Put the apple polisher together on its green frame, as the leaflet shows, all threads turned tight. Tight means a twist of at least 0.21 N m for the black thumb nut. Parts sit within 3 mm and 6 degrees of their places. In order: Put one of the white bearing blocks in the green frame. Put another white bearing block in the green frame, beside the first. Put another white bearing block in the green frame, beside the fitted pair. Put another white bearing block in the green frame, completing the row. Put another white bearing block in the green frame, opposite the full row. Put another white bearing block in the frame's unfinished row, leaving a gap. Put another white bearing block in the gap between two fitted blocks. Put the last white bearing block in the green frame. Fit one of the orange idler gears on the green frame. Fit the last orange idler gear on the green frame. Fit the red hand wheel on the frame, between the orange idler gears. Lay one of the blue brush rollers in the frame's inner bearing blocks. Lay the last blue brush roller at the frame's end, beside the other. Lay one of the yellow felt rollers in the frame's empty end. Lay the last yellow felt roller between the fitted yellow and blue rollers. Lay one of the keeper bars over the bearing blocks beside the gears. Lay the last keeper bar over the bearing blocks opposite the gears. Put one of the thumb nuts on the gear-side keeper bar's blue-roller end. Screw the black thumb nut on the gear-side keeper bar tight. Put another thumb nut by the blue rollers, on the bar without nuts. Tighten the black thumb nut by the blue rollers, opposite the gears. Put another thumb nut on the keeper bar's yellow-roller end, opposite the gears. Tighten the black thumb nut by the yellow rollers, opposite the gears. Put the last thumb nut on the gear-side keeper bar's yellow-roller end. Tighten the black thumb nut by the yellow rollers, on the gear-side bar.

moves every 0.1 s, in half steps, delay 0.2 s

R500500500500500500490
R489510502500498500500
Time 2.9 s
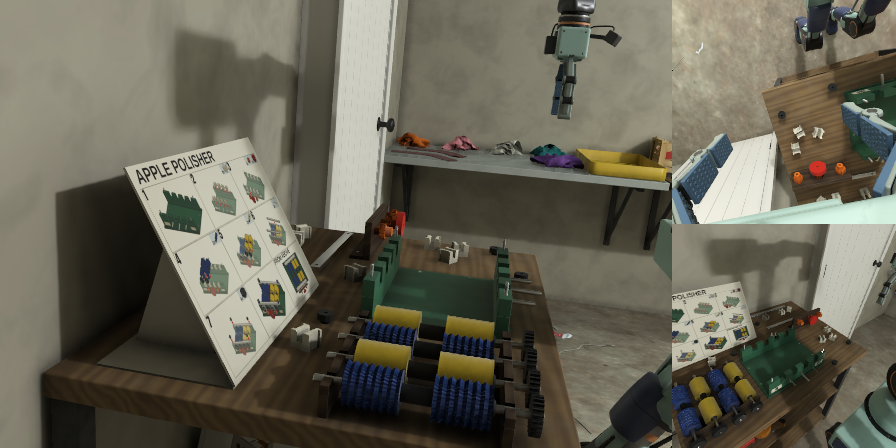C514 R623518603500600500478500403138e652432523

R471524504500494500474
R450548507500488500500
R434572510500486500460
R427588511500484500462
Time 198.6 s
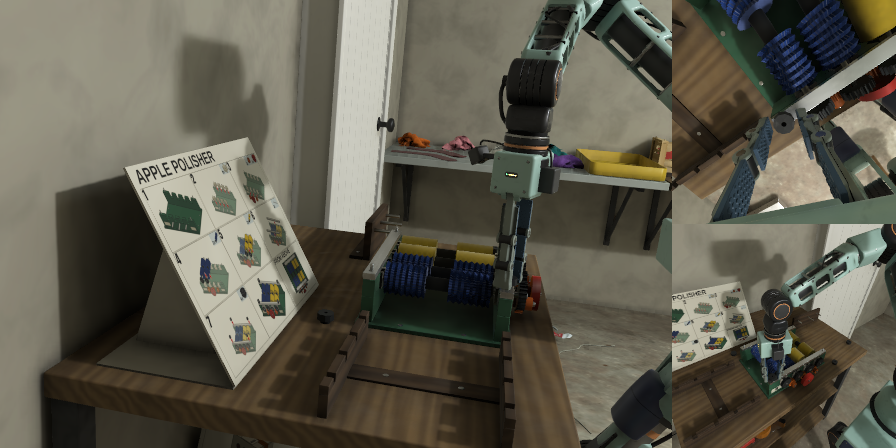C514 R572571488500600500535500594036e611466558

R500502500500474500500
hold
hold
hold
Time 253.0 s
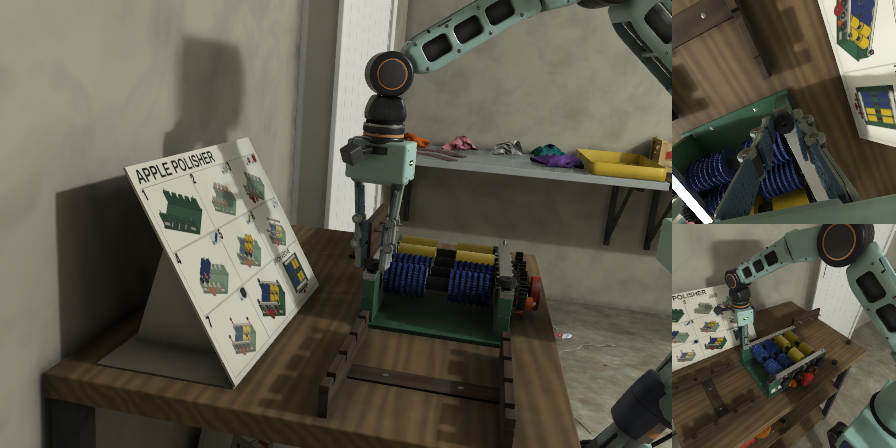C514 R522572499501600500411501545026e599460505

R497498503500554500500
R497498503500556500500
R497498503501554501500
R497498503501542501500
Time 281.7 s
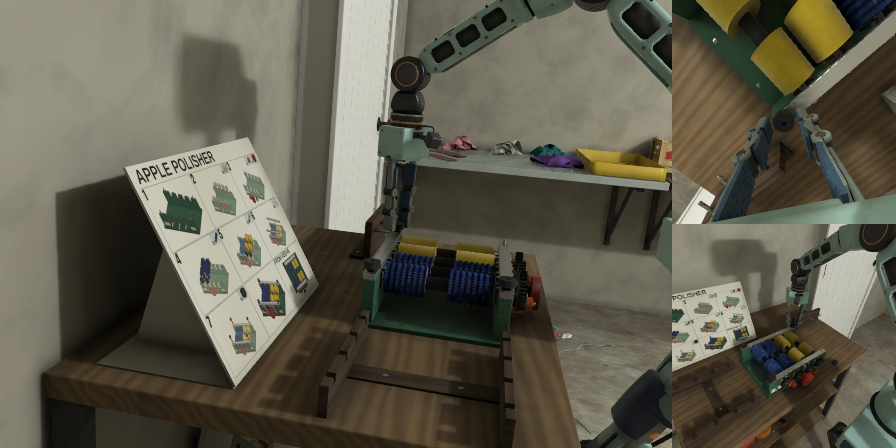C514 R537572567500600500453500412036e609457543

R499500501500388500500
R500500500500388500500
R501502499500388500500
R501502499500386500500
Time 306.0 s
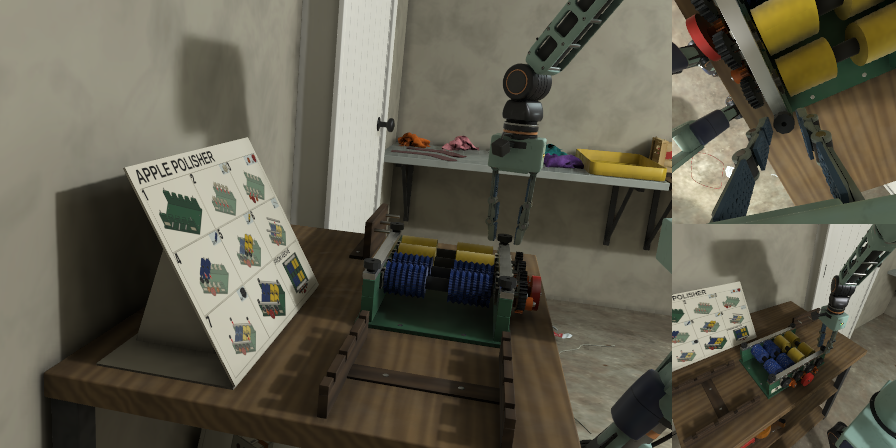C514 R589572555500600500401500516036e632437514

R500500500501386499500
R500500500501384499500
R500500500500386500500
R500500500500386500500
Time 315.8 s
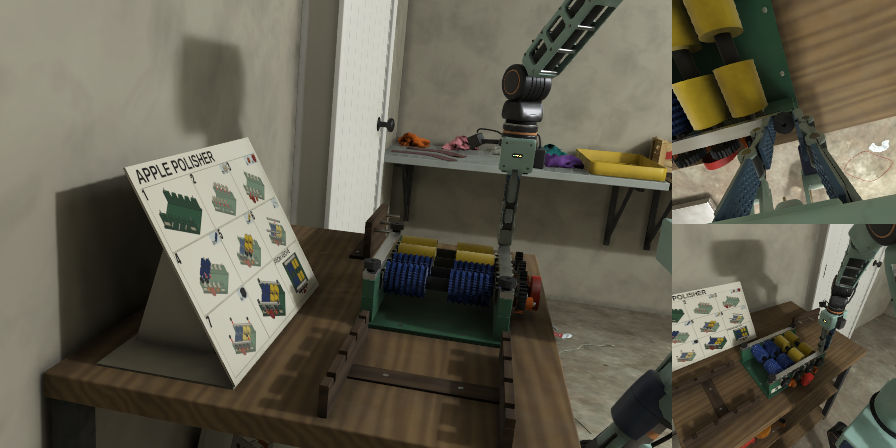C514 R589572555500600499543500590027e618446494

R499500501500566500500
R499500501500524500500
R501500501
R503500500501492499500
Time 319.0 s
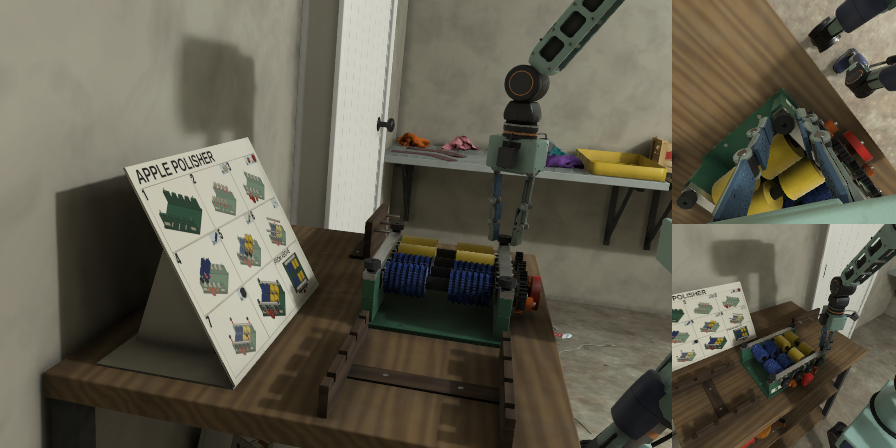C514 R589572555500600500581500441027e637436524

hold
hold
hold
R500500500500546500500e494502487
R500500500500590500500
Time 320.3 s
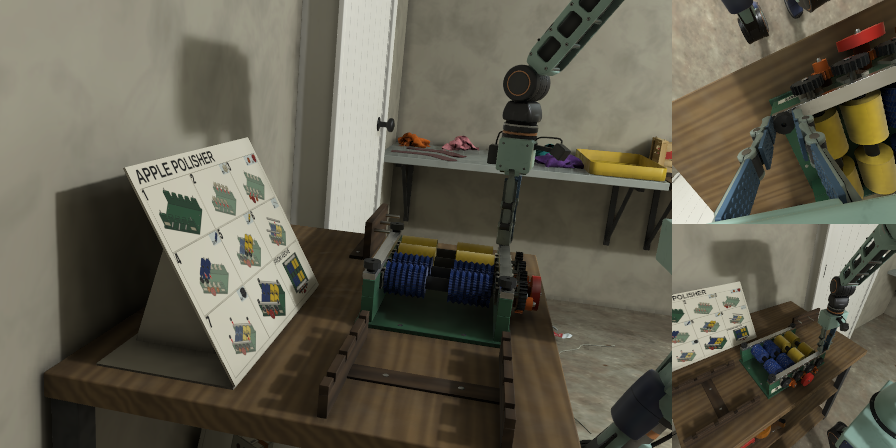C514 R589572555500600500446500416026e633436517

R500500500500606500500
R500500500500606500500e486504475
R500500500500606500500
R500500500500606500500
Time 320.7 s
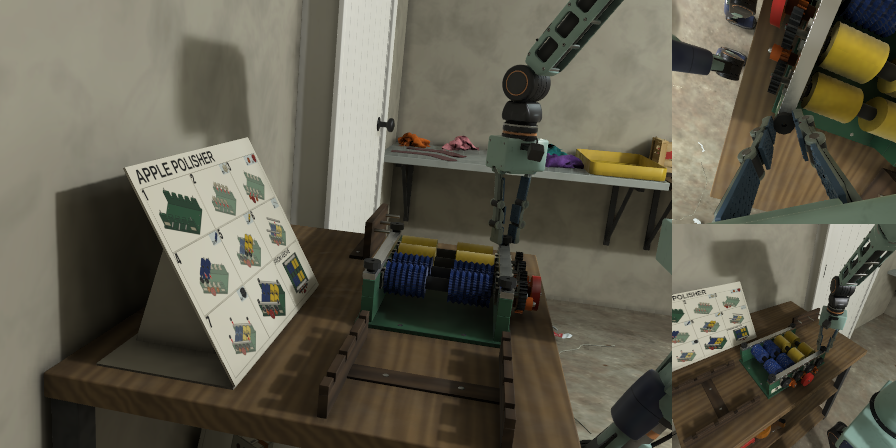C514 R589572555500600500402500480026e631437513

R500500500500604500500
R500500500500606500500
R500500500500604500500
R500498500500602500500e478512466
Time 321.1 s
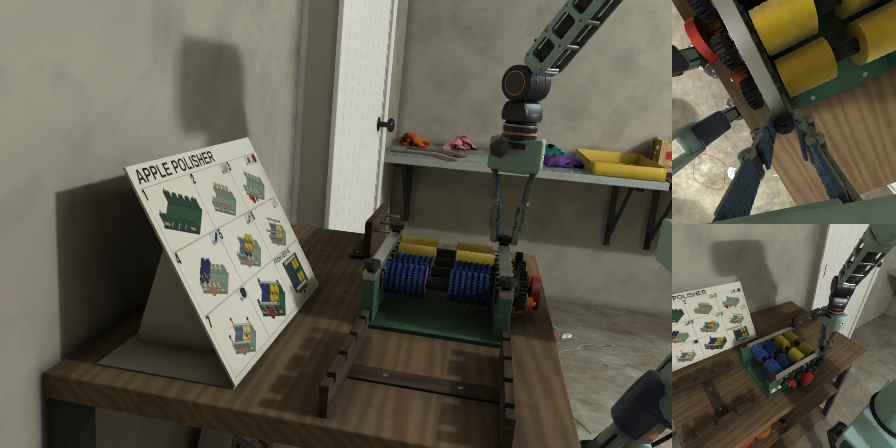C514 R589572555500600500417500556026e627439508

R500498500500582500500
R500498500500564500500
R500498500500554500500
R500498500500550500500
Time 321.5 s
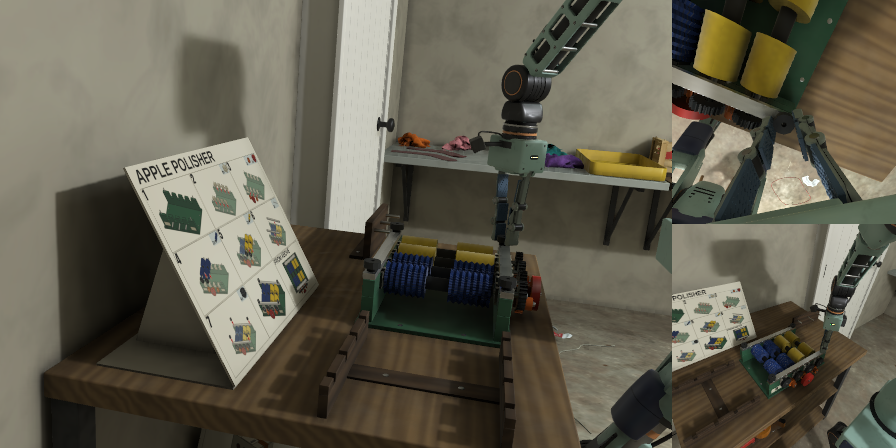C514 R589572555500600500466500594026e623441502

R500498500500550500500
R500498500500550500500
R500498500500552500500
R500498500500552500500
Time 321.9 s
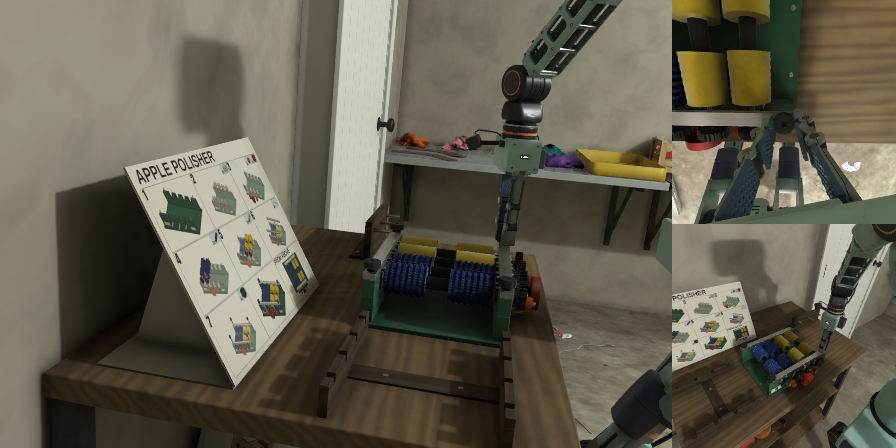C514 R589572555500600500504500600026e621443498

R500498500500552500500
R500498500500550500500
R500498500500538500500
R500500500500488500500
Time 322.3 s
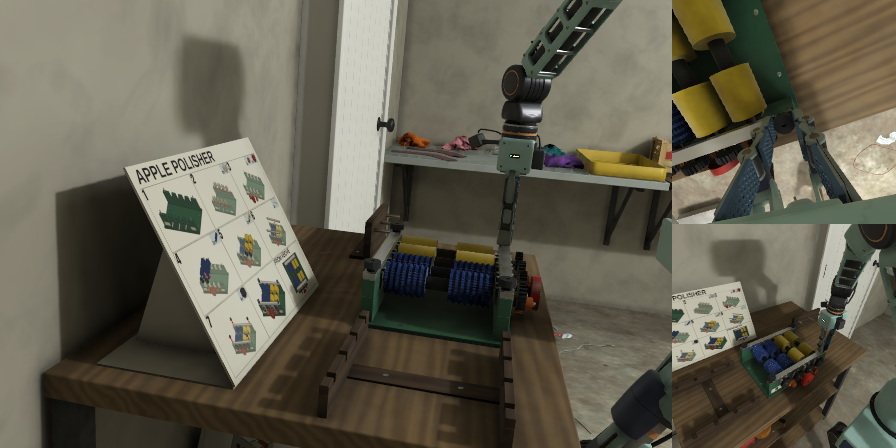C514 R589572555500600499540500592027e618446494

hold
hold
hold
hold
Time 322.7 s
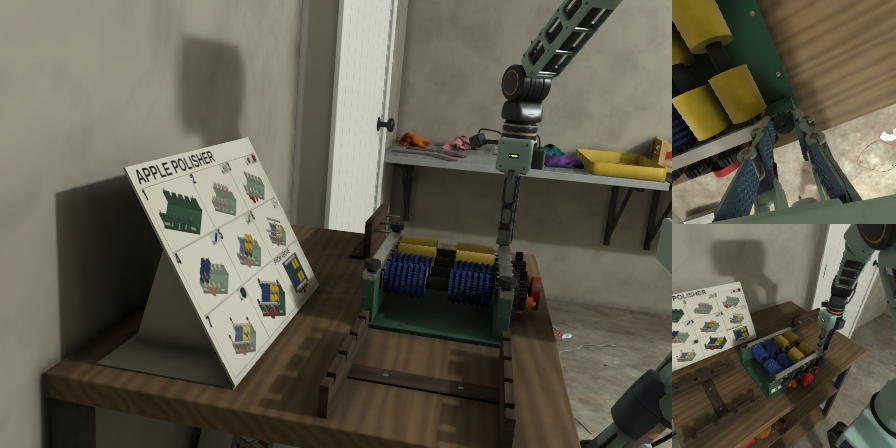C514 R589572555500600499536500593027e618445495

R500500500500500500510
hold
hold
hold
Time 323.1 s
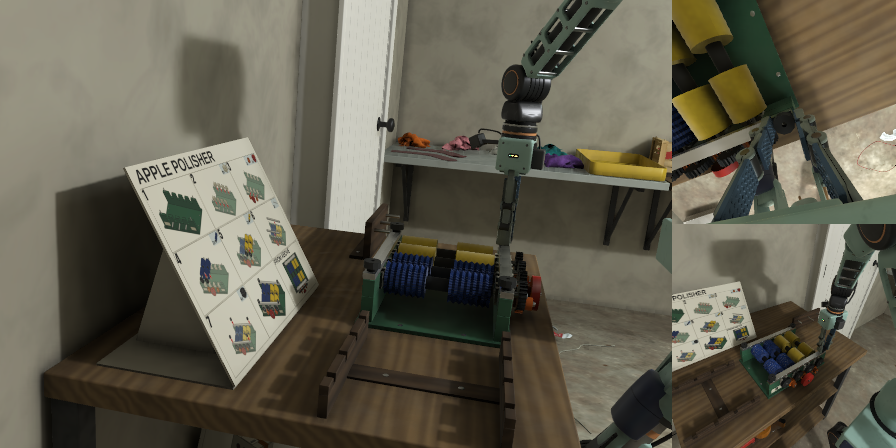C514 R589572555500600499536500593037e618445495

R500494500
R500474500
R500448500500500500504
R501420499
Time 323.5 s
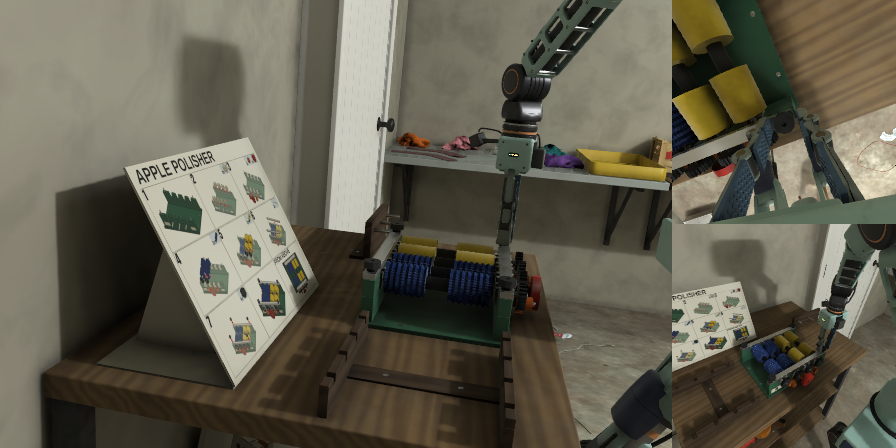C514 R589570555500600500536500593037e620444495

R501402499500500500516
R500396500
R500400500499500499514
R500418500
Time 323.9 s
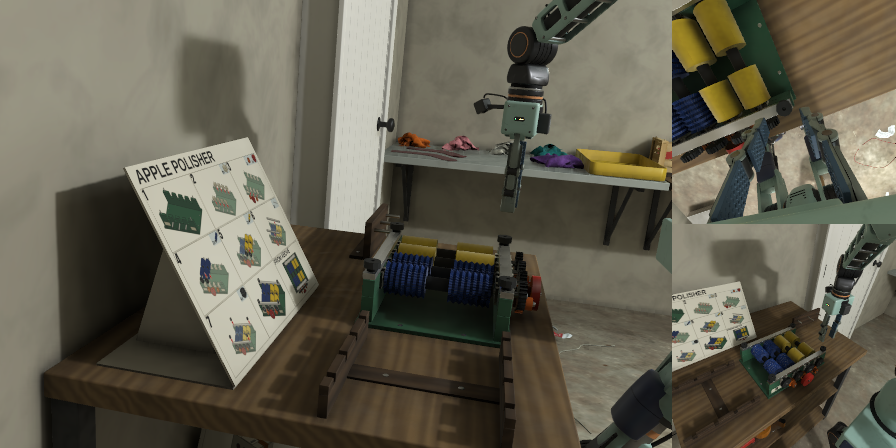C514 R589550555500600500536500593053e634438492

R500446500
R499474499
hold
hold
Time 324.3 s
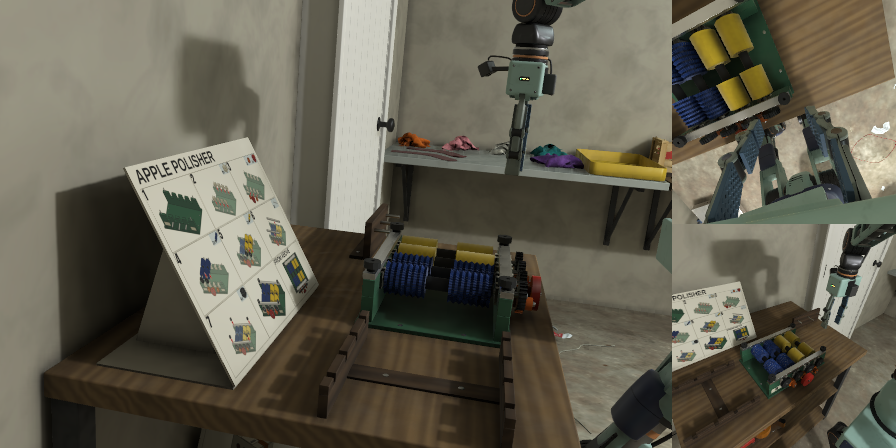C514 R589537555500600500536500593060e639436490

hold
R500500500
hold
hold
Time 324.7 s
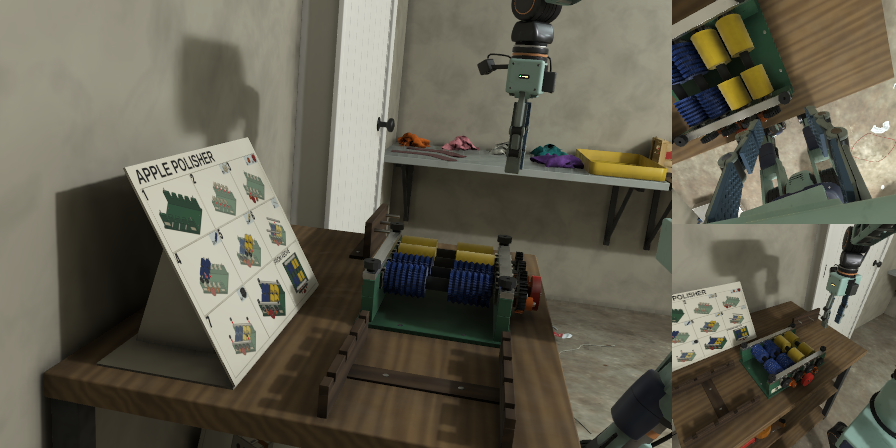C514 R589537555500600499536500593060e639437490

hold
hold
hold
hold
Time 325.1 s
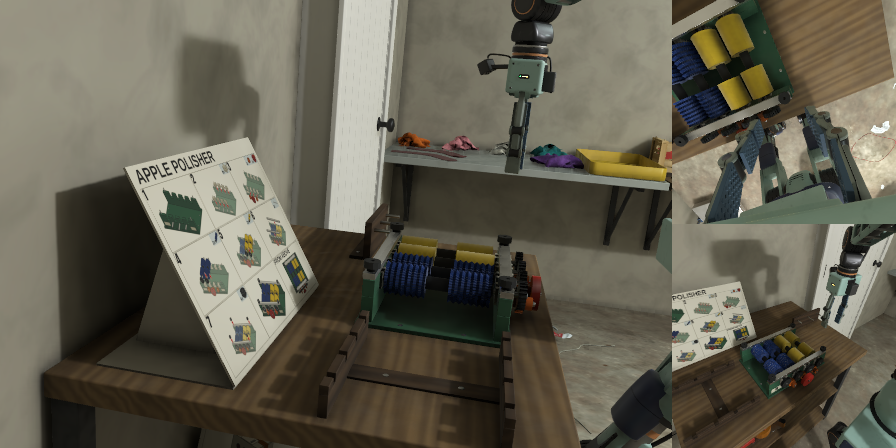C514 R589537555500600499536500593060e639437490

done
